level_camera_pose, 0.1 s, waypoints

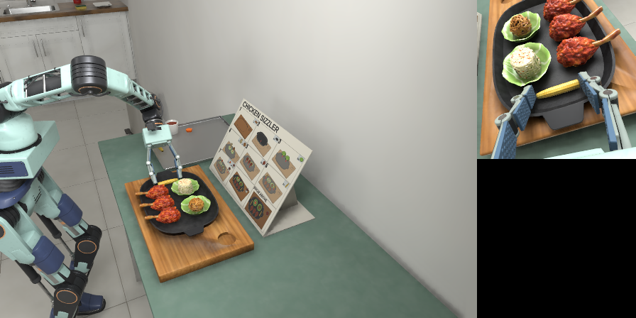R -257 757 1096, 27 68 -69, -93 0 -37, 75. Base. Camera 807, 0 53 85, 100 1 0
R436689524527568431407500463075 B500500500

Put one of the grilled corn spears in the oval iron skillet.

R436690524527568432407500464086 B500499500
